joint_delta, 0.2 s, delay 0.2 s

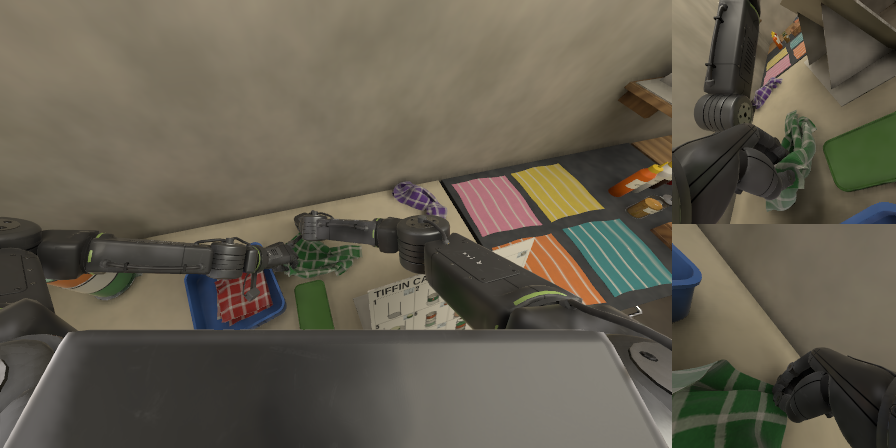R joints 50 -3 -100 55 21 -39 64, 499 118 824, 0 0 -100, 87 49 0, 0, tips 14 39 101, 19 45 104, 5 46 104, -9 36 47, -18 35 43. L joints 67 60 -120 126 16 -30 48, 330 138 927, 0 0 -100, -56 83 0, 0, tips 13 -36 102, 19 -48 104, 5 -47 104, -8 -36 47, -18 -35 43. Torso joints 885. Base. Head 0 60. Camera 121 2 1538, 50 0 -87, 0 -100 0

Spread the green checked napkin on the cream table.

R532551518607518441492500t501508497i499495498m500494497r500500500l500500500 L500500500500500501500500t502490496i499506498m499505498r500501500l500500500 B500500500 E501500
